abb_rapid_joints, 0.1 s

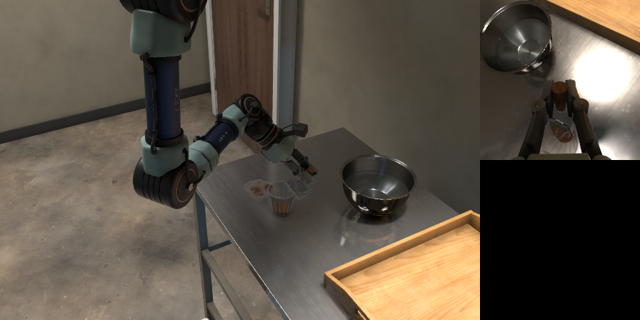R joints 61 -16 111 -43 -81 -90, 6 -337 162, -48 -52 -71, -57 80 -20, 15. Torso joints 471. Base. Camera -741 319 896, 70 -43 -57, -54 -84 -3
MoveAbsJ [61.3,-15.5,110.5,-43.0,-80.8,-90.3], vmax, fine, tool0;
g_MoveTo 15.0;
Set_torso [470.6];
Set_base [0.0,0.0,0.0];

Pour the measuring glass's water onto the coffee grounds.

MoveAbsJ [60.1,-15.2,109.8,-44.6,-81.6,-89.5], vmax, fine, tool0;
g_MoveTo 0.5;
